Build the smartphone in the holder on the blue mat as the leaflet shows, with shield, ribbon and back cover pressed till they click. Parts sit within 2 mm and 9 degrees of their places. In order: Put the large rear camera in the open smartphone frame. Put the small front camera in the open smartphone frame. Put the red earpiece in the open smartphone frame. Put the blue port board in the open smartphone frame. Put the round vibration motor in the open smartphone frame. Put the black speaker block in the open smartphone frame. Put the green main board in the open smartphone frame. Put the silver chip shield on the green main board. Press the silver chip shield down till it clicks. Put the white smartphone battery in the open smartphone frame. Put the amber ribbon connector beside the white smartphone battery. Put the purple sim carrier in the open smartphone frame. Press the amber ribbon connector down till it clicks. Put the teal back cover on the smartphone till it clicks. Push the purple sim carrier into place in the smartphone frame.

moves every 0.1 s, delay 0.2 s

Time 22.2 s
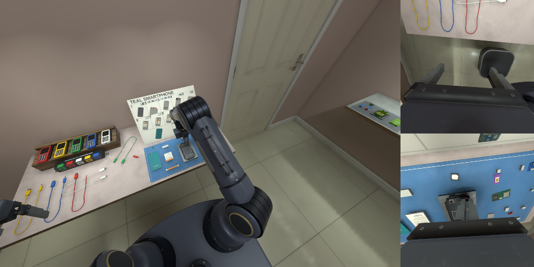C551 R480678379517598491591488541006e496571329 L358630264500600500592500540110e415536222 E476550

R501500500500500500500
R501501500
R501503500
R501504500
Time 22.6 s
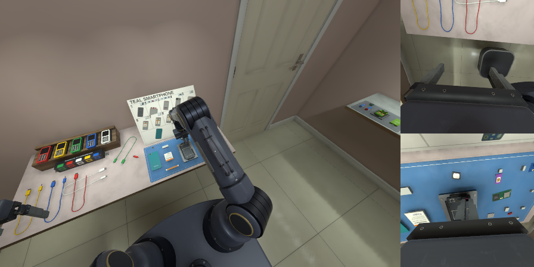C551 R480678379517598491590488542006e496571329 L358630263500600500592500540110e414536222 E476550

R501503500
hold
hold
R499501500
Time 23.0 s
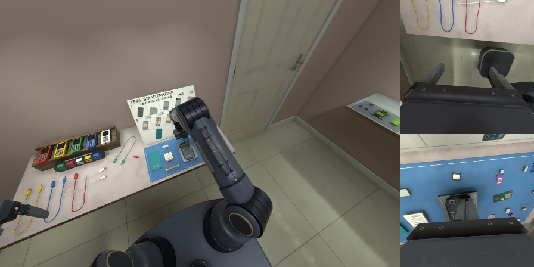C551 R480679379517598490590488541006e496572330 L358630263500600500592500540110e414536222 E476550

R498501500501500501500
R499501500504500502500
R500501499508500504500e498489491
R500501499510499505500
R501502499509499505500
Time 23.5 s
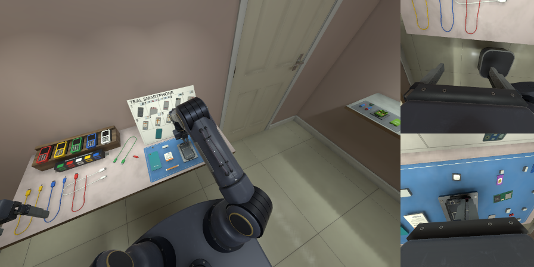C551 R480679379517598493590488541006e495571329 L358630264500600500592500540110e414536222 E476550

hold
R501501499502500501500
hold
hold
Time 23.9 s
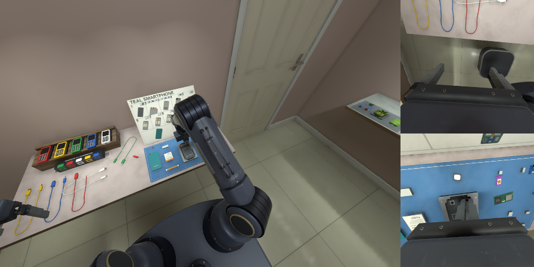C551 R480680379511599504591488540006e496567326 L358630264500600500592500540110e414536222 E476550

R501501499499500500510
R501501499499500500506
hold
hold
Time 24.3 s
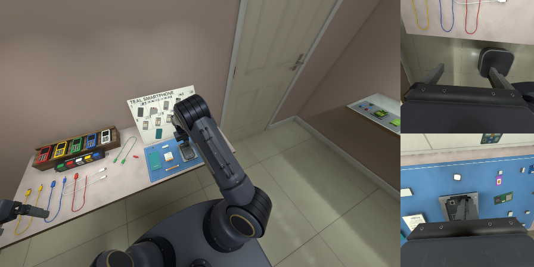C551 R480680379511599505591488540006e495566325 L358630264500600500592500540110e414536222 E476550

hold
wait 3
R501497499
R503493499500497500500
R512489499500483500500
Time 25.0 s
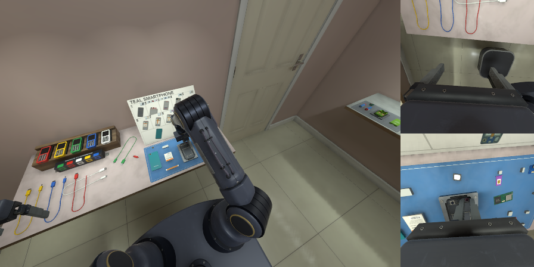C551 R480680379511599505591488540012e495566325 L358630264500600500592500540110e414536222 E476550

R524489498499467499500
R534492497497457499500
R538496496497454499500
R540498495497453500500
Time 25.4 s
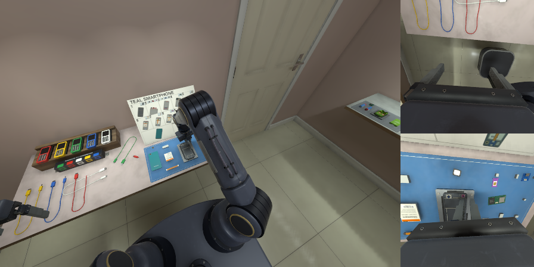C551 R484676379510599506579488560012e501562325 L358630264500600500592500540110e415536222 E476550

R541498495496453500500
R542499495496452500500
R541501495496453500500
R541503494496453500500
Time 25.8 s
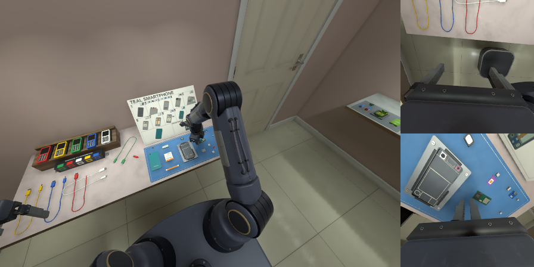C551 R500675377506600507524491597012e519556329 L358630264500600500592500540110e414536222 E476550

R540504494495453501500
R536507494495456501500
R530510495496463501500
R517507497498478501500
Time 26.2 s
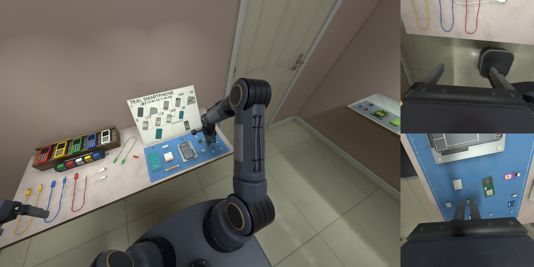C551 R516676375502600504459497591012e539556331 L358630264500600500592500540110e414536222 E476550

R506503499499492501500
hold
hold
R500499499
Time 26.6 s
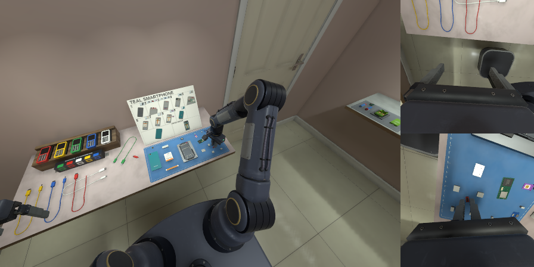C551 R524679374500600500430500572012e549558333 L358630264500600500592500540110e414536222 E476550

hold
R500498499
hold
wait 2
R499505499500499500500e494503503
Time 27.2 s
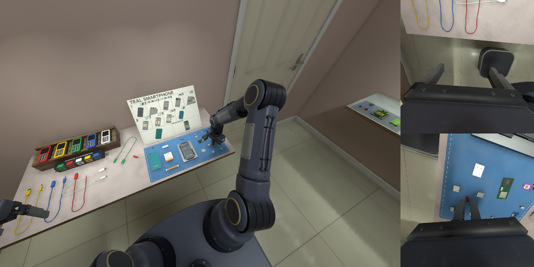C551 R524679374500600500430500572012e549558333 L358630264500600500592500540110e414536222 E476550

R499509499
R500509499500499500500
R501505499
R501502499
hold
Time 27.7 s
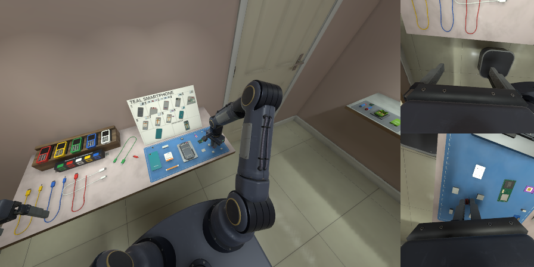C551 R524682374500600500429500571012e547559334 L358630264500600500592500540110e414536222 E476550

R501500500500500500495
hold
hold
R500499499
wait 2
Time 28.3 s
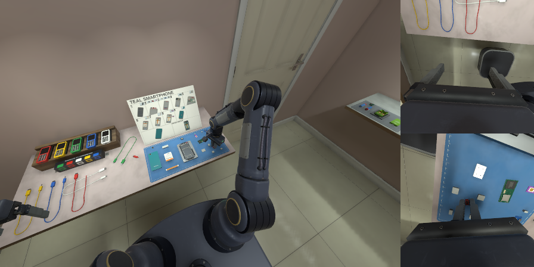C551 R524682374500600500429500571012e547560334 L358630264500600500592500540110e414536222 E476550

hold
R501499499500500500497
hold
hold
